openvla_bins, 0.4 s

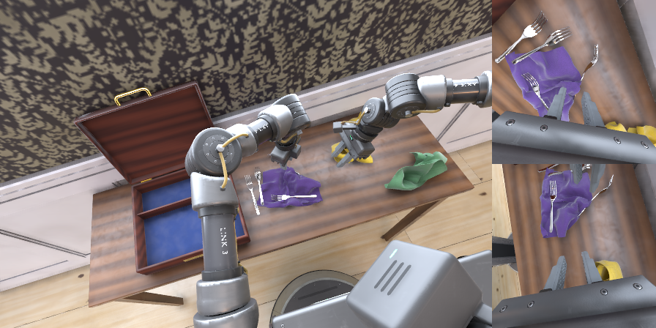R 300 -16 867, -27 57 78, -25 -82 51, 30. L 139 -7 913, 15 48 87, 53 -78 34, 30. Base. Camera 883, -15 -49 -86

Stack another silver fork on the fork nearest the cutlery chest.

128 128 128 128 128 128 71 130 151 106 121 105 87 70 128 128 128
